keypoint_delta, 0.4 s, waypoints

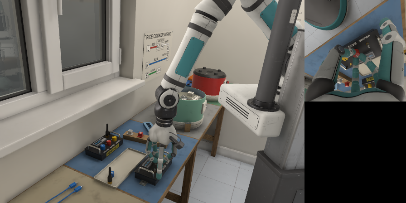R 65 520 737, -1 100 1, -92 -1 38, 12, tips 0 -12 143, 89 -29 145, 10 14 145, -7 12 145, -90 -29 145. Base. Camera 579, 2 37 93, 100 -7 0

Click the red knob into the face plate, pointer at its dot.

R500502499495499502503499499t500526480i500500500m483476479r515478481l500500500 B500500500
